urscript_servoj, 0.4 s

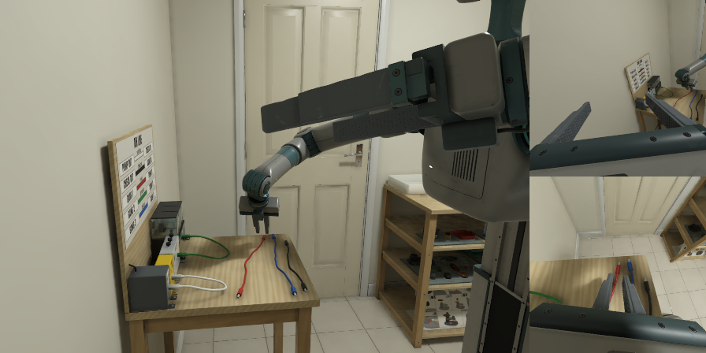R joints 55 59 -80 110 -128 110 155, 467 -502 910, -14 -57 -81, -97 24 0, 22. L joints 28 43 26 136 -90 84 -7, 513 299 1349, 69 -68 -23, -72 -68 -16, 128. Torso joints 830. Base. Camera 613 656 1380, -13 -96 -23, -99 13 0
servoj([0.9653, 1.0344, -1.4025, 1.9151, -2.2427, 1.9157, 2.7029]) # right
rq_move(212) # right
servoj([0.4907, 0.7547, 0.4549, 2.3777, -1.5691, 1.4611, -0.1146]) # left
rq_move(0) # left
set_torso([0.830])
set_base([0.000, 0.000, 0.0000])

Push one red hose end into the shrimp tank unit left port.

servoj([0.9131, 1.0583, -1.4058, 1.8227, -2.2634, 1.8268, 2.6902]) # right
